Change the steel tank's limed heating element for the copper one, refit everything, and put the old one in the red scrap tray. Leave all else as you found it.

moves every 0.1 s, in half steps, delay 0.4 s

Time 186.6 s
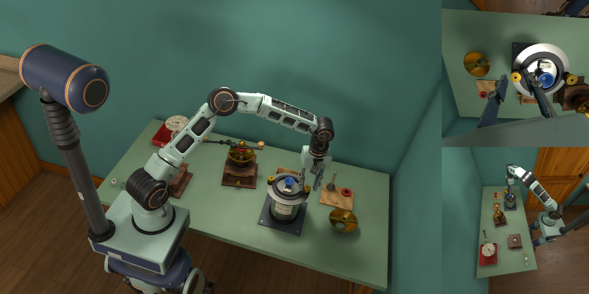C543 R582763482500600500400500503042e497670486

R427440480
R426446479498500501511
R441458483
R458470488
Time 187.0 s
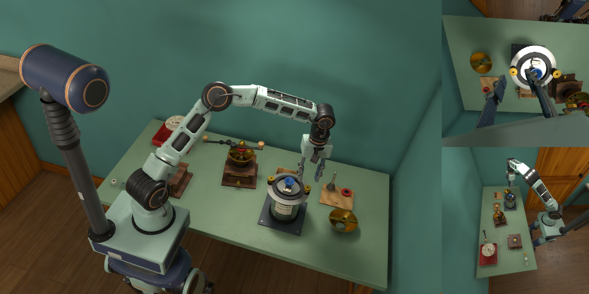C543 R578749480500600500400500503056e492664485

R478486493
hold
R498500501
hold
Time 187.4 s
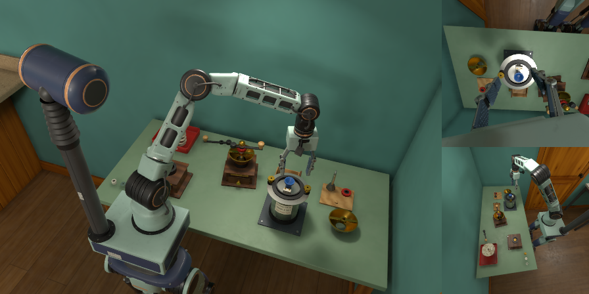C543 R564738476501600500400501503080e477651482

R500500500
hold
hold
hold
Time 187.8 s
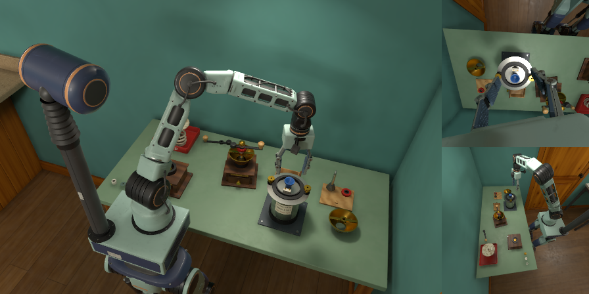C543 R561736475500600500400500503080e475649481

hold
hold
hold
hold
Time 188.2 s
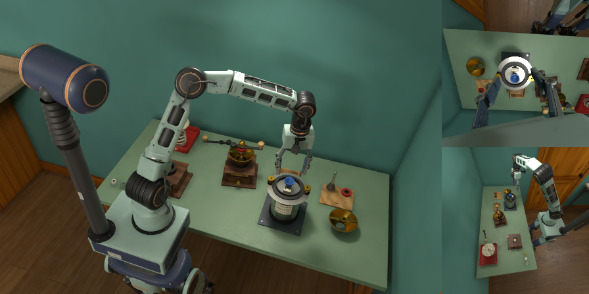C543 R561736475500600500400500503080e475650481

hold
hold
hold
hold
